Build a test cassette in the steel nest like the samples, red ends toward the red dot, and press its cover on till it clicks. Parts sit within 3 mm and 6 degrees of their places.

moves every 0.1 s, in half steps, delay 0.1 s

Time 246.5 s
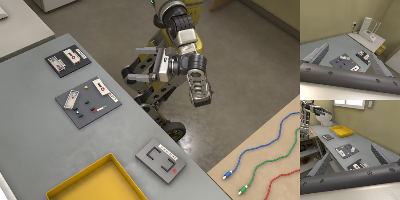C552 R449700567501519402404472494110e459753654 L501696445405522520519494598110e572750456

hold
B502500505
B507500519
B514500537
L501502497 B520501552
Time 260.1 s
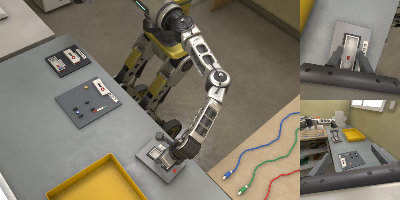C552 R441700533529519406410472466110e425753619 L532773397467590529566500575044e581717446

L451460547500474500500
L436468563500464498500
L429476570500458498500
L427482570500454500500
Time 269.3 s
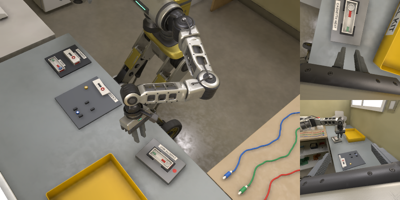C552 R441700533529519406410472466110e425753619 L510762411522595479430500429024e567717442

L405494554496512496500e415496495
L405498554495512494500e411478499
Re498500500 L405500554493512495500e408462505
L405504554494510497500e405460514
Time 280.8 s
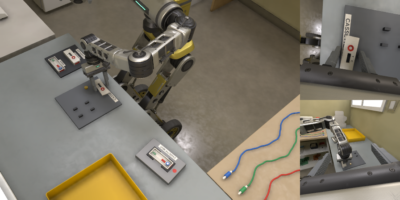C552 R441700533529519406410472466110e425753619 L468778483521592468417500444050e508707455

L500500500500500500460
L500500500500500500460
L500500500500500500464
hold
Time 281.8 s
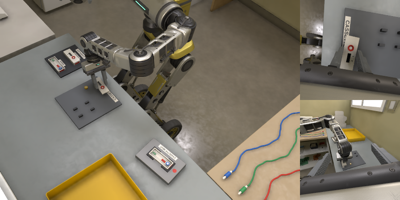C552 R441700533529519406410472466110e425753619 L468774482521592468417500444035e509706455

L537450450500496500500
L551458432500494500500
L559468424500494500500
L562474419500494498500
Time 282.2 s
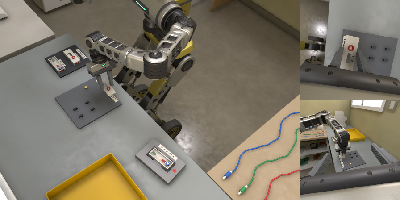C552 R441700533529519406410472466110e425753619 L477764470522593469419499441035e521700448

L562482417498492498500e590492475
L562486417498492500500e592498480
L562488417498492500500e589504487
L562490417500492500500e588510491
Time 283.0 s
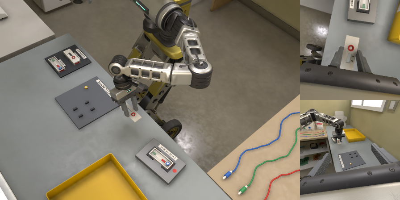C552 R441700533529519406410472466110e425753619 L505759434526592471426499432035e560702442

L562504417500492498500
L562506419498492498500
L562508419498494500500
L562512417500494500500
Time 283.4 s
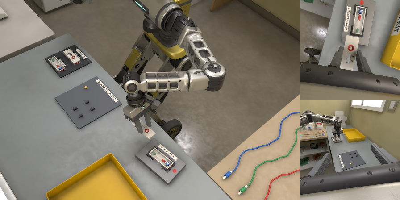C552 R440700533529519406410472466110e425753619 L518759417527592473430500429035e573706443

L560518419500494500500
L557524424500494500500e519506506
L546532439e513502505
L532538459498498500500
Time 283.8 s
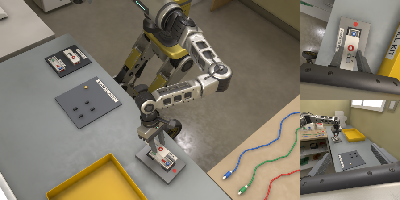C552 R441700533529519406410472466110e425753619 L531764400529593475433500425035e579709445

L514534478
L503524494
L498512500
hold
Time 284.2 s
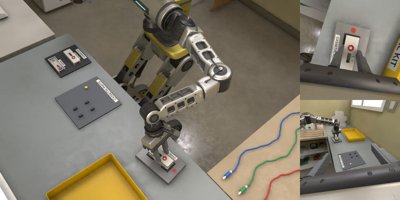C552 R441700533529519406410472466110e425753619 L534770395529592474434500425035e580710446

hold
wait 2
L502504500
L504508498
L504510498
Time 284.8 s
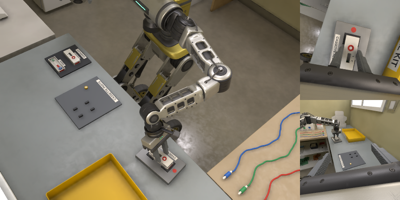C552 R441700533529519406410472466110e425753619 L534771395529592474434500425035e580710446

L500508500
L500506500
L500506500
L500504500
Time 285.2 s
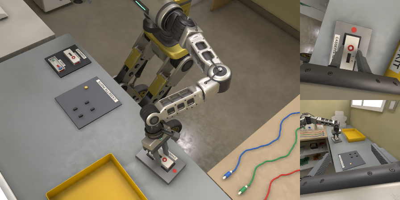C552 R441700533529519406410472466110e425753619 L535773395529592474434500425035e580711446

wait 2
L500508500
L500512500
L500518500
L500522500
L500526500
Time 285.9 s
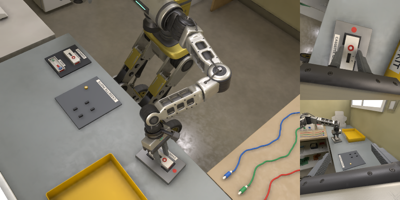C552 R441700533529519406410472466110e425753619 L534773395529592474434499425035e580711445

L502530500
hold
hold
L500520500
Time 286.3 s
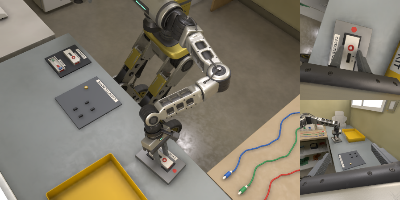C552 R441700534529519406410471466110e425753619 L534774395529592473434499425035e579711445

L500514500
L500506500
L500500500
hold
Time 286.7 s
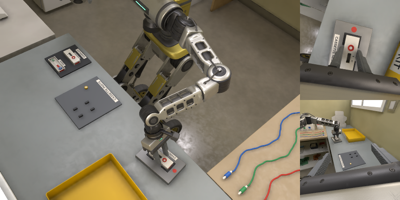C552 R441700533529519406410472466110e425753619 L534774395529592474434500425035e580711445

L500500500
hold
hold
L500500500500500500513
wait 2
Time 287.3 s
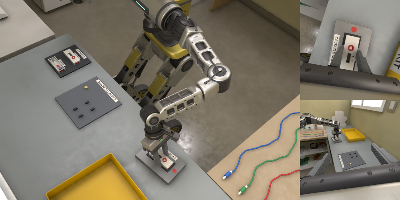C552 R441700533529519406410472466110e425753619 L534773395529592474434500425035e580711446

hold
L500492500
L500476500
L500460502500500500522
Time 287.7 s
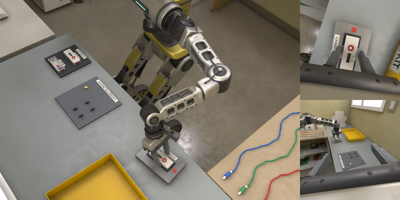C552 R441700533529519406410472466110e425753619 L534772395529592474434500425048e580711446

L501446506
L504436522
L509434545
L510444557
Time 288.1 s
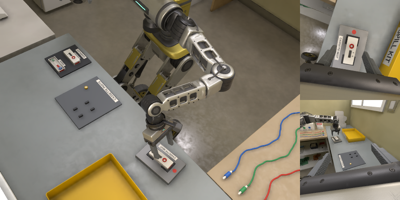C552 R440700533529519406410472466110e425753619 L535760399529592474434499425070e582710446

L510460555
L508478539
L504492518
L500498504
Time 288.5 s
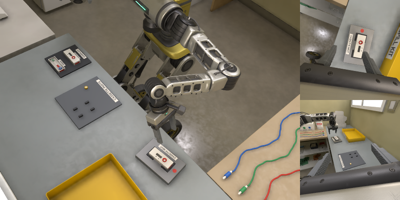C552 R441700533529519406410472466110e425753619 L537752409528592474434499425070e588711449

hold
hold
hold
hold
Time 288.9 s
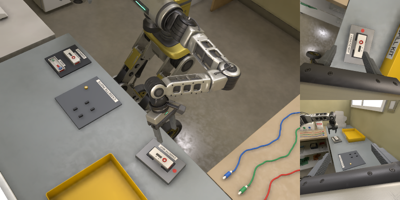C552 R441700533529519406410472466110e425753619 L537752409529592474434500425070e588711449

hold
hold
hold
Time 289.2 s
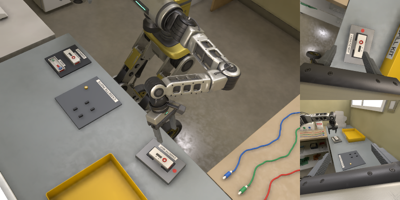C552 R441700533529519406410472466110e425753619 L537752409529592474434500425070e588711449

hold
hold
hold
hold
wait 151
done
